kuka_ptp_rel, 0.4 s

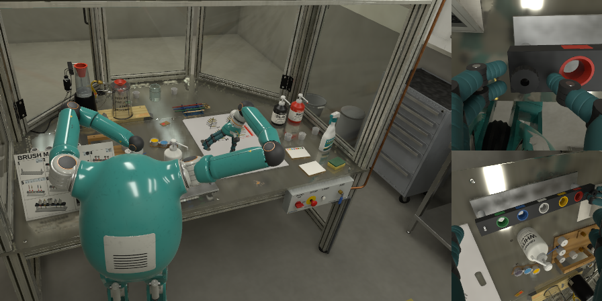R joints 74 132 -58 121 143 -83 -90, 244 -380 343, 4 41 -91, -20 90 39, 126, tips 0 -75 146, 12 74 147, -12 74 147. L joints 106 31 -92 124 -89 69 36, 260 -10 125, 0 0 -100, 23 -97 0, 40, tips 0 29 146, 12 -28 147, -12 -28 147. Torso joints 486. Base. Camera -1117 -80 1334, 79 -19 -58, -16 -98 11

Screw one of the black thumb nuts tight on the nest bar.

R: PTP_REL {A1 -0.02, A2 -0.07, A3 0.06, A4 0.00, A5 -0.02, A6 0.00, A7 0.10}
L: PTP_REL {A1 0.05, A2 0.21, A3 -0.11, A4 -0.12, A5 0.12, A6 -0.12, A7 -0.36}
L: GRIP(35.5)
L: SET_thumb({thumb_x 0.0, thumb_y -4.2, thumb_z 0.0})
L: SET_index({index_x 0.0, index_y 4.4, index_z 0.0})
L: SET_middle({middle_x 0.0, middle_y 4.2, middle_z -0.2})
